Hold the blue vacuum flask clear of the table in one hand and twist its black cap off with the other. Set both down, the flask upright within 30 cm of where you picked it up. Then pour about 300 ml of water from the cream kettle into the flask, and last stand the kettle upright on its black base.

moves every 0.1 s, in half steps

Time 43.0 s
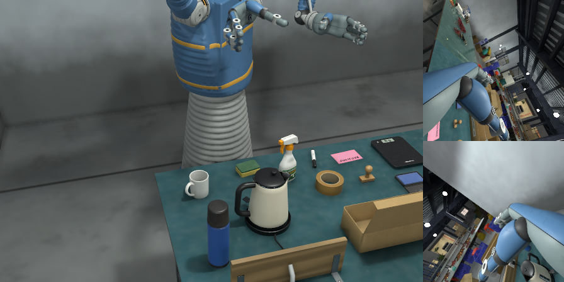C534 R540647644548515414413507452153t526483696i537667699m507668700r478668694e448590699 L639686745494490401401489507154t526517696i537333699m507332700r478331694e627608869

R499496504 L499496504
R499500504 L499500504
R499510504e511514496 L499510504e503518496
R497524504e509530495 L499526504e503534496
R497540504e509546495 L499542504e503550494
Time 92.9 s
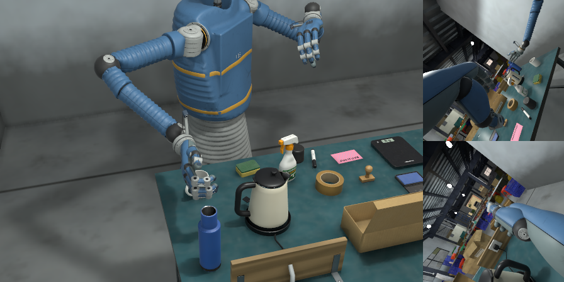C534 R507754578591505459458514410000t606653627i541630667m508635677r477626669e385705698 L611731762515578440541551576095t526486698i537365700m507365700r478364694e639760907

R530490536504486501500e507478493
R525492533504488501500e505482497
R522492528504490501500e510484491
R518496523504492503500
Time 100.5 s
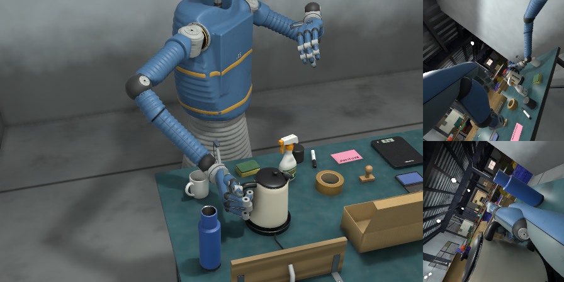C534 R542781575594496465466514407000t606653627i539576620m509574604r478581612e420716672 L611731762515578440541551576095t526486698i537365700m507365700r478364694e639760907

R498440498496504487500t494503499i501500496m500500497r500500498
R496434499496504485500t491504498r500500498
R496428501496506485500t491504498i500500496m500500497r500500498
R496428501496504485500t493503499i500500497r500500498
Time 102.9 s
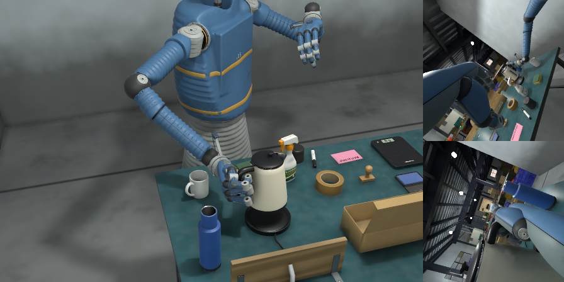C534 R540763574590480461463512408000t590659624i539568612m509569590r478581604e419714673 L611731762515578440541551576095t526486698i537365700m507365700r478364694e639760907

R478486508506502501500
R453482514505506505500r500500498
R430476518505508509500t503499501i500500496m500501498
R407472523504512511500t508497502m500501498
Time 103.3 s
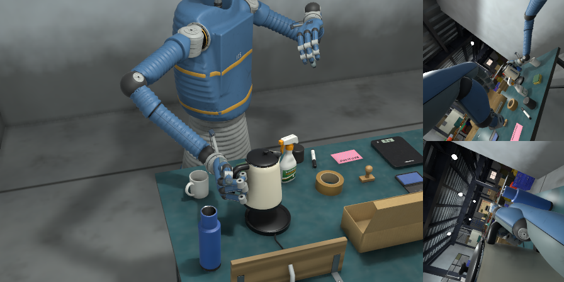C534 R534762576589482458460512409000t590659624i539567611m509569588r478581604e413713676 L611731762514578440541551576095t526486698i537365700m507365700r478364694e639760907

R391468518504512511500t512495502r500500498e430474541 Le502500490
R387466507504514513500t513494502i501500496m501501498
R386466493504514515500
R387464475504516515500i501501496r500500498
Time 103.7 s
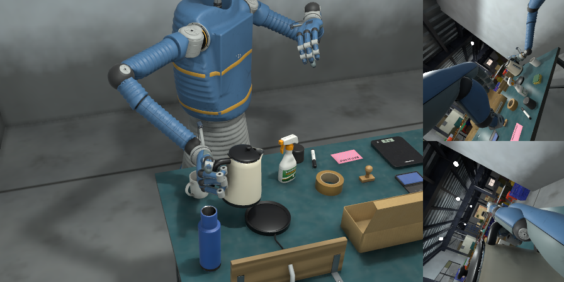C534 R515758577586490450451508413000t605653627i539565609m509568587r478580603e400708684 L611731762515578440541551576095t526486698i537365700m507365700r478364694e639760907

R389464463502516514500i500501496
R390464455502518514500
R390464453504518515500r500500498
R391462451504520515500i501501496e476480524
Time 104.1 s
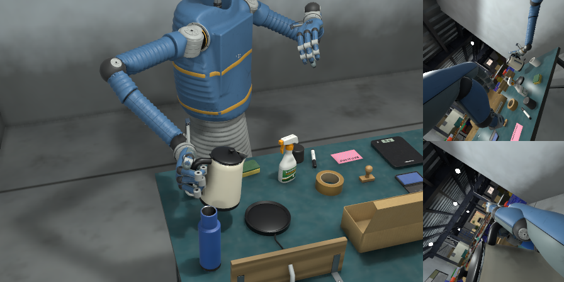C534 R496754569581496442442501419000t606652627i539565608m509568586r478580603e391704691 L611731762514578440541551576095t526486698i537365700m507365700r478364694e639760907

R391462451506520515500
R391462451504520515500r500500498
R393464449504520515500m500502499
R397464448504520513500
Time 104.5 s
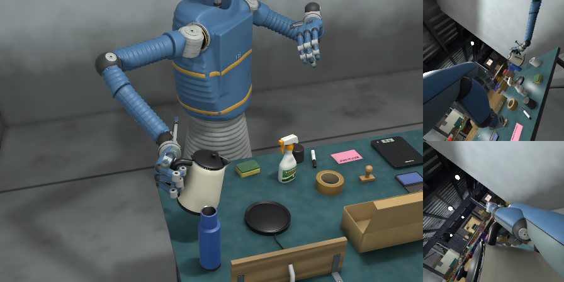C534 R477750559575503434434495425000t606652627i539564608m509568586r478579602e386701696 L611731762515578440541551576095t526486698i537365700m507365700r478364694e639760907

R404468447506518513500r500500498e502490498
R414470443506518511500e507490493
R425474441504516511500e515496484
R434474438505514509500r500500498e520504477
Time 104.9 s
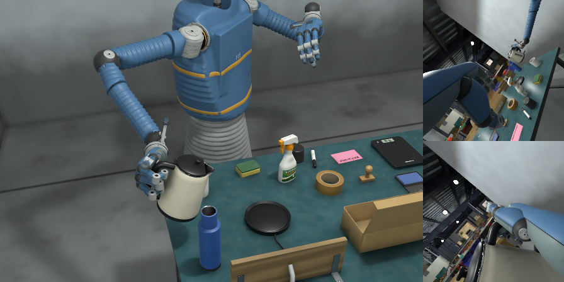C534 R462746548568507427428489432000t606652627i539564607m509568586r478579602e386699697 L611731762515578440541551576095t526486698i537365700m507365700r478364694e639760907

R440478437505512507500i500501496e525504472
R444476436507512507500
R448476438507512509500r500500498
R455474446506512511500i501501496
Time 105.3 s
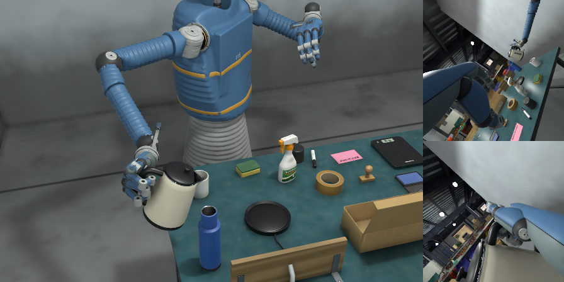C534 R452744536564510424425485435000t606652627i539564607m509568586r478578601e388700695 L611731762515578440541551576095t526486698i537365700m507365700r478364694e639760907

R467472454507510515500
R486466465509508520500
R504460476510508526500r500500498
R520456487511506530500
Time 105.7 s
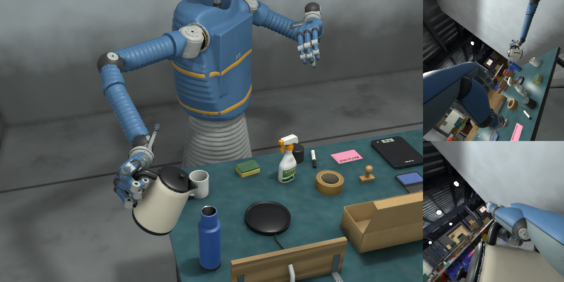C534 R448741529560516422425479438000t606652627i539564607m509568586r478578601e390699693 L611731762515578440541551576095t526486698i537365700m507365700r478364694e639760908

R532454493512504535500
R537456496512502535500
R539456499512500537500
R537458498512500537500r500500498
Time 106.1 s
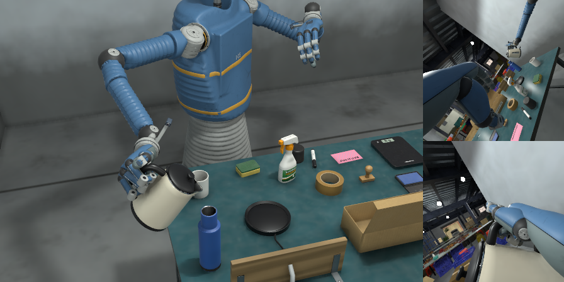C534 R454735527553533422430465438000t606652627i539564606m509568586r478578601e392695692 L611731762515578440541551576095t526486698i537365700m507365700r478364694e639760907

R537460498512500537500
R535462498512500537500i500501496
R536464500510498536500
R533466499510498534500r500500498
